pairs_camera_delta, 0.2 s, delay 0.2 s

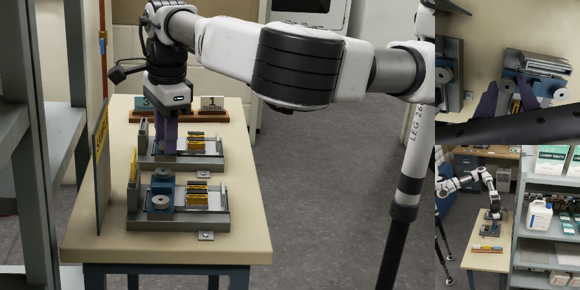R -94 -5 1030, -5 90 44, -44 -42 80, 33. Base. Camera 511, 5 -90 -44

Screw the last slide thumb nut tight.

position x=+0 y=-1 z=-1 rotation rx=+2.8 ry=-46.7 rz=-22.6 grip=-14 | base forward=+0 left=+0 turn_left=+0.0
